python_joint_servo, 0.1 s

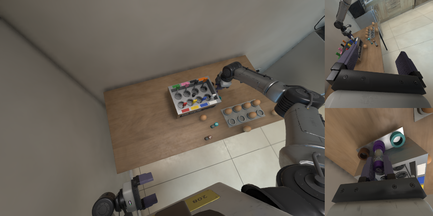R joints 39 57 -65 65 74 -62 -64, 481 -533 136, 0 0 -100, -94 33 0, 23. L joints -45 3 -2 139 81 -92 60, 112 64 311, -8 -98 -18, -82 16 -54, 94. Torso joints 559. Base. Camera 211 -20 901, 32 -12 -94, -36 -93 0
right.servo_j([0.688, 0.994, -1.134, 1.134, 1.284, -1.085, -1.125])
right.gripper.move(0.023)
left.servo_j([-0.782, 0.052, -0.030, 2.427, 1.411, -1.603, 1.054])
left.gripper.move(0.094)
torso.move(0.559)
base.move(0.000, 0.000, 0.000)

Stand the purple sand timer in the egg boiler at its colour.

right.servo_j([0.684, 0.984, -1.134, 1.119, 1.283, -1.078, -1.132])
right.gripper.move(0.018)
